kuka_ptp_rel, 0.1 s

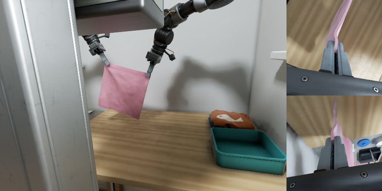R joints 87 15 -102 81 -53 8 69, 570 -16 288, 0 42 -91, -100 1 0, 3. L joints 101 43 -115 99 -45 18 -104, 560 214 355, 7 -48 -87, -97 -25 7, 3. Torso joints 945. Base. Camera -274 -242 388, 93 29 -24, 28 -96 -5

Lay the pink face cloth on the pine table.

R: PTP_REL {A1 0.89, A2 -0.47, A3 -0.39, A4 -0.65, A5 -1.20, A6 0.33, A7 -0.04}
R: GRIP(0.0)
L: PTP_REL {A1 -0.82, A2 -0.60, A3 -0.09, A4 -1.95, A5 1.04, A6 1.49, A7 -2.43}
L: GRIP(0.0)
